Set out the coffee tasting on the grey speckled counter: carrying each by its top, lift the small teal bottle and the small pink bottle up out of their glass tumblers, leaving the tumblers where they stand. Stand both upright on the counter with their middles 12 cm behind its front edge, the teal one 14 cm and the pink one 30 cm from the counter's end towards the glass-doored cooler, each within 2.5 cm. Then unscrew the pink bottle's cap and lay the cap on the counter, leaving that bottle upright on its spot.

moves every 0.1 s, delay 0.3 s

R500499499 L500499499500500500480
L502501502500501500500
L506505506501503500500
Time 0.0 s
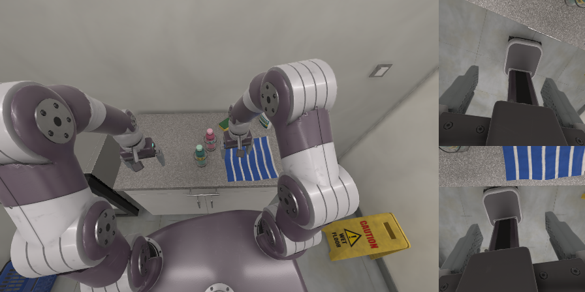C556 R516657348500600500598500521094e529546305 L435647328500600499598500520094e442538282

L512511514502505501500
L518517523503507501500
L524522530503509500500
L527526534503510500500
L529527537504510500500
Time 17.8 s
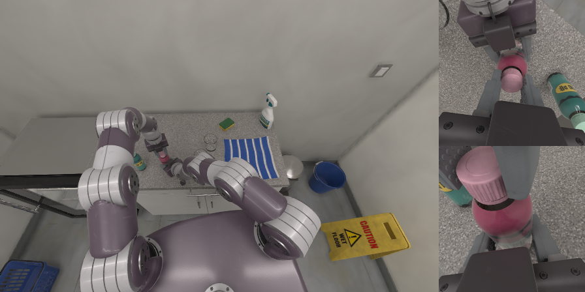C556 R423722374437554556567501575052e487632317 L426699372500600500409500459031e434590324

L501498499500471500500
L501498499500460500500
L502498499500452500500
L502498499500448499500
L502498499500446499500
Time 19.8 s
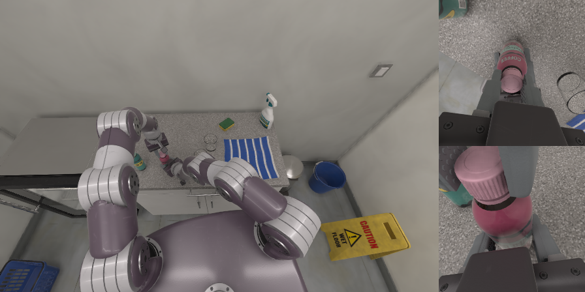C556 R423723374437554556567500575052e487633317 L426699372500600499576501565031e435590324

L501499500501446499500
L501499499501446500500
L501499499501446500500
L501499499501446500500
L501499500501445500500
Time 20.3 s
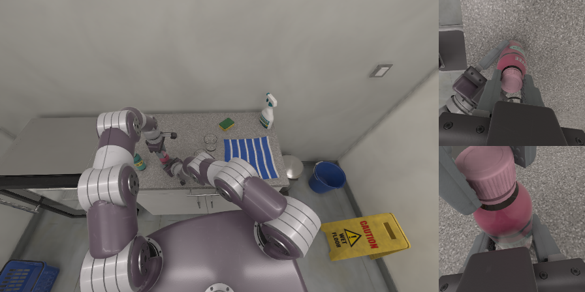C556 R423723374437554556567500575052e487633317 L426699372500600499485501599031e435591324

L501500500501447500500
L501500499501451501500
L501500499500456501500
L501499499500466500500
L501498499500477500514
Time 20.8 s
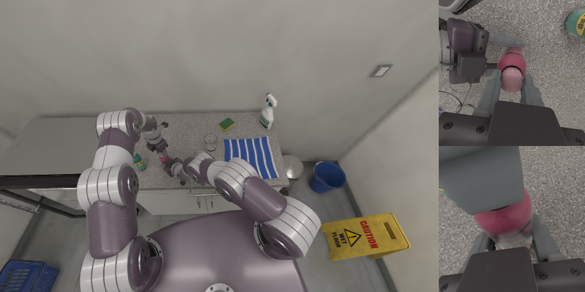C556 R423723374437554556567500575052e487633317 L426699372500600500409500542031e434590324

L501498499500489501500
hold
L501499499500500500500
L501499499500502500500
L501499499500514500500
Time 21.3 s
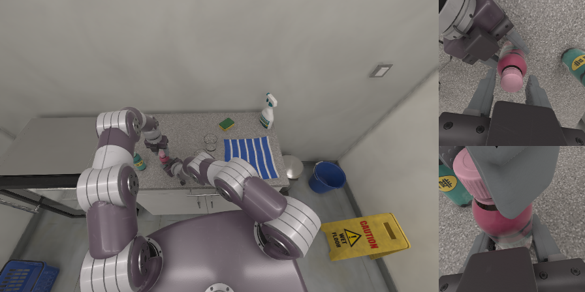C556 R423723374437554556567500575052e487633317 L426698372500600500400500506045e435590324

L501499499501528500500
L501499499500542500500
L501499499500551501500
L502499499500554500500
L501499499500555500500
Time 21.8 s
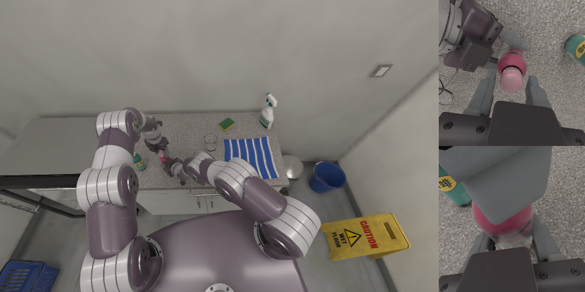C556 R423723374437554556567500575052e487633317 L426698372500600500410500543045e434590324

L501499499500556500500
L501498499500555500500
L501498499500555500500
L501499499500555501500
L501499499500556501500
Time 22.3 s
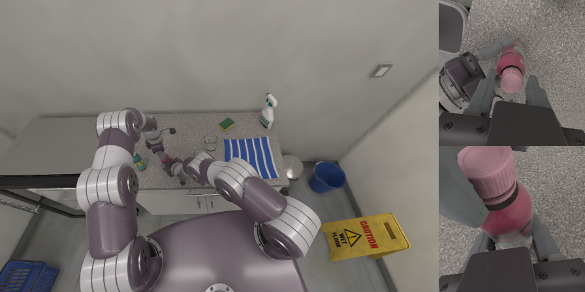C556 R423723374437554556567500575052e487633317 L426698372500600500491500600045e435590324

L501499499500556500500
L501499499500556500500
L501499499500554500500
L502499499500546501500
L501499499500535501500
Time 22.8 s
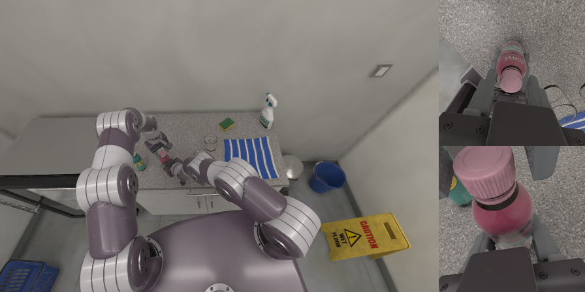C556 R423723374437554556567500575052e487633317 L426698372500600500582500558045e434590324

L501499499500520500500
L501499499500507500500
hold
L501499499500500500460
L501498499500499500460
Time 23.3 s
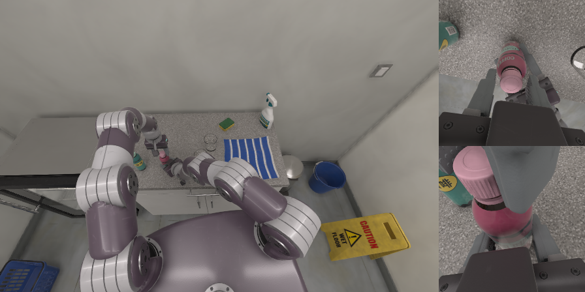C556 R423723374437554556567500575052e487633317 L426698372500600500600500507045e435590324

L501498499500499500469
hold
L501498499500499500500
L501498499500492500500
L502497499500483500500
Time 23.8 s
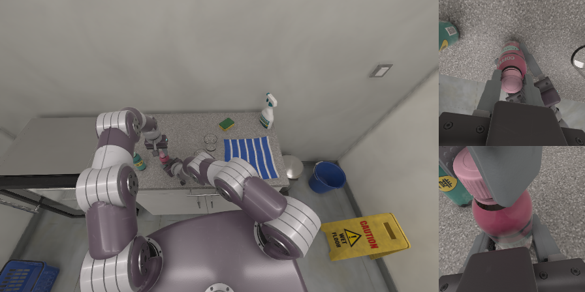C556 R423723374437554556567500575052e487632317 L426698372500600500600500508031e435590324

L502497499500472500500
L501497499500462500500
L501497499500454500500
L501498499500449500500
L502498499500447499500
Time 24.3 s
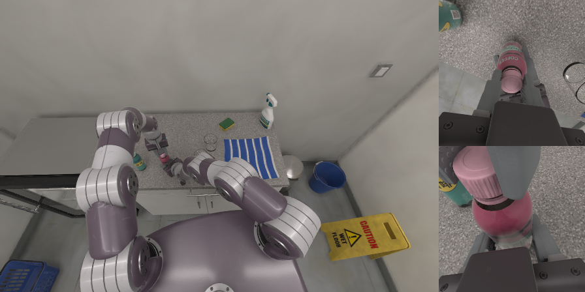C556 R423722374437554556567500575052e487632317 L426698372500600500588500547031e435590324

L502498499500446499500
L501498499500446500500
L501498499500446500500
L502498499501446499500
L502498499501446499500
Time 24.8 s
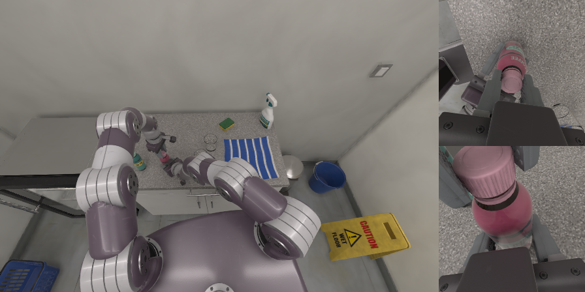C556 R423723374437554556567500575052e487632317 L426698372500600500510500599031e435590324

L501498499500446499500
L501498500500447499500
L502499499500451500500
L502499499500457500500
L501499499501464500500
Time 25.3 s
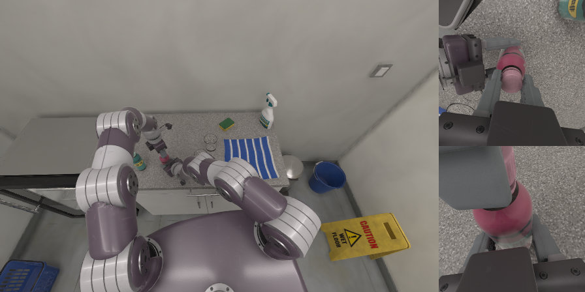C556 R423723374437554556567500575052e487632317 L426698372501600500421501562031e434590324

L501498499501472500500
L501495499500484500500
L501493499
L501495499500499500500
hold
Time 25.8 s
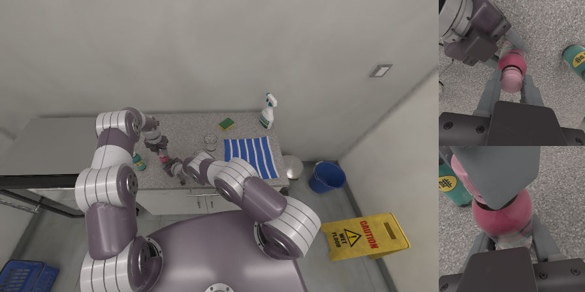C556 R423723374437554556567500575052e487633317 L426697372500600500400500507031e435590324

hold
L501493499
R501498499500500500522 L501488498
L498488495
L495492492500499501500
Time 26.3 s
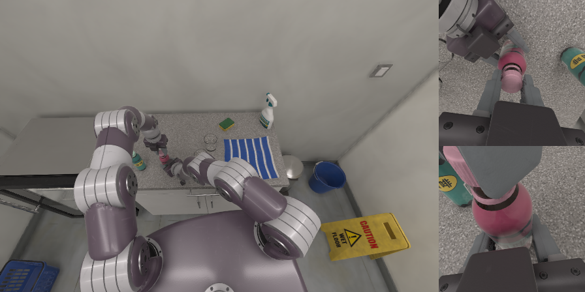C556 R423723374437554556567500575052e487632317 L426695372501600500400501506031e435588323

R501499499 L491495489
L488498486
L487499485
R501498498 L487499484499500500500
R505496496 L487499484
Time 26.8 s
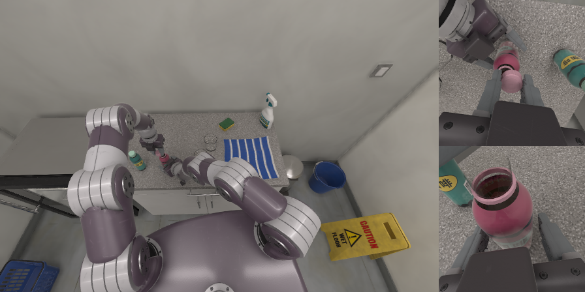C556 R423722374437554556567500575074e487632317 L422692368500600501400500505031e432583321

R509492492 L488501484
R516486486 L486505483
R522481481499500499500 L485512482500499500500
R528476480498501498500 L487526484
R532472483497502497500 L491540488500501500500
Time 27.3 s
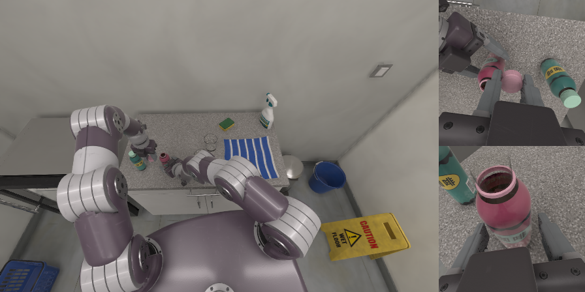C556 R428718370437554556567500575074e487627317 L414694358500600500400500505031e427581318

R532473490497503497500 L496548494501502501500
R529476497497503497500 L499550498501503501500
R522482500497503497500 L501549500
R515488500498502498500 L501546500501502501500e497543509
R507494499499501499500 L501537500e498533508
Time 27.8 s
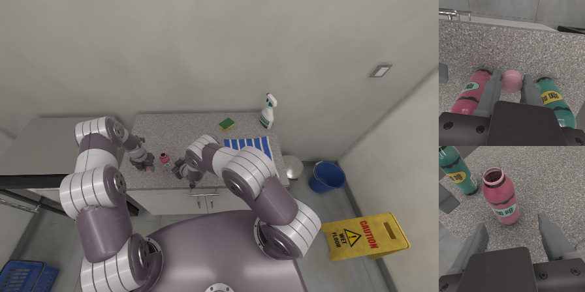C556 R442706364442560555569500572074e491606317 L410715354501600499400501507031e422597321

L501527499
L501518499501500500500
L501510499501500500521
L502504499
L502500500
